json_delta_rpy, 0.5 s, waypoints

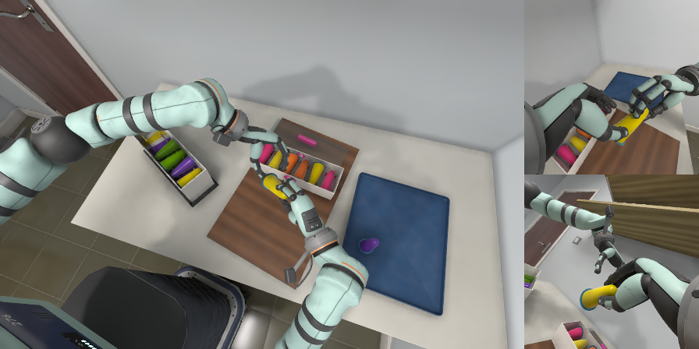R 493 -230 262, 41 69 -60, 53 35 77, 17, tips 12 24 105, 18 53 106, 3 54 105. L 527 -192 283, -45 -42 -79, -78 61 12, 38, tips 12 -14 105, 18 -64 105, 4 -64 105. Base. Camera 317 -292 760, 36 22 -91, 43 -90 -5

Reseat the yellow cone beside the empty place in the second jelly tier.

{"right": {"position": {"x": -29.1, "y": 7.1, "z": 82.4}, "rotation": {"roll": -5.8, "pitch": -8.4, "yaw": 8.1}, "grip": 0.03, "thumb": {"thumb_x": 1.5, "thumb_y": 8.3, "thumb_z": -1.9}, "index": {"index_x": -1.1, "index_y": -6.1, "index_z": -1.7}, "middle": {"middle_x": 0.3, "middle_y": -2.4, "middle_z": -0.8}}, "left": {"position": {"x": 48.1, "y": 97.1, "z": -69.5}, "rotation": {"roll": -4.0, "pitch": -11.9, "yaw": -15.8}, "grip": 0.42, "thumb": {"thumb_x": 0.0, "thumb_y": -2.2, "thumb_z": 0.0}, "index": {"index_x": 0.0, "index_y": 1.2, "index_z": 0.0}, "middle": {"middle_x": 0.0, "middle_y": 1.0, "middle_z": 0.0}}, "base": {"forward": 0.1, "left": -0.1, "turn_left": 0.0}}
